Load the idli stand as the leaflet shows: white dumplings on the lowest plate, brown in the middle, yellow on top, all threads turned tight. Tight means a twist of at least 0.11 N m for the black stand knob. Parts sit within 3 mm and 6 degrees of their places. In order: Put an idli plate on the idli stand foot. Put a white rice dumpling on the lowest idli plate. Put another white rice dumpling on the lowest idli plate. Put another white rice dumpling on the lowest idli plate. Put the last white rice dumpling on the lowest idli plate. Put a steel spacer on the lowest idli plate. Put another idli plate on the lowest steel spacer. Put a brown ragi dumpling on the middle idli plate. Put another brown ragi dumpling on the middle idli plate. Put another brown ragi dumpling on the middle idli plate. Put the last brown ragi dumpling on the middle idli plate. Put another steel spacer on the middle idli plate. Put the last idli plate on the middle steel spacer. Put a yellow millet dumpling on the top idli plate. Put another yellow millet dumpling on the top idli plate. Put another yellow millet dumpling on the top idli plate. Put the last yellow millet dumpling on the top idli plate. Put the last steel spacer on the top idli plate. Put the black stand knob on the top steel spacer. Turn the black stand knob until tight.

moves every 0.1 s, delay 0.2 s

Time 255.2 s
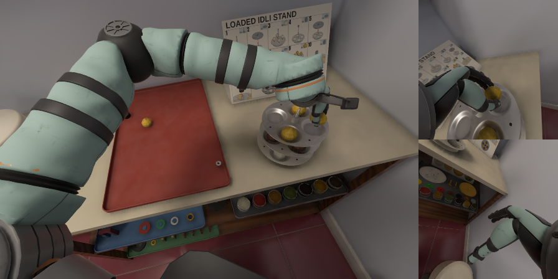C553 R613609238492600496538507592080t513490603i518589604m503590605e607505173 L563586328532594487448506415029t513482604i520440606m505440605e462534320 E522541

L500514499
L499514500
L498510500t501495499
L498504499t500498500i500501500m500501500
Lt500501500i500499500m500499500
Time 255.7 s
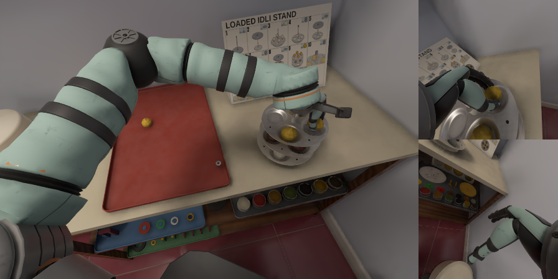C553 R613609238492600496538507592080t513490603i518589604m503590605e607505173 L563592328532594487448506415029t513482604i520440606m505440605e463537321 E522541

Lt500501500i500498500m500498500
Lt500502500i500498500m500498500
hold
Lt500502500i500498500m500498500
L499497499t500502500i500496500
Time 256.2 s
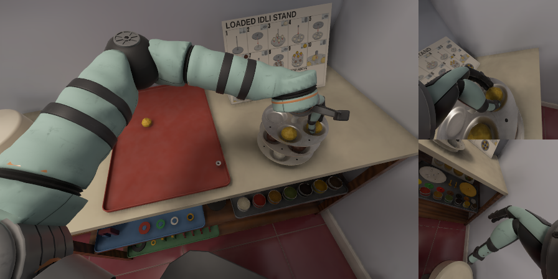C553 R613609238492600496538507592080t513490603i518589604m503590605e607506174 L563592328532594487448506415033t512484604i520438606m505437605e463538321 E522541

L499495499i500497500
L499493499t500503500i500497499m500497500
L499493500
hold
Li500499500
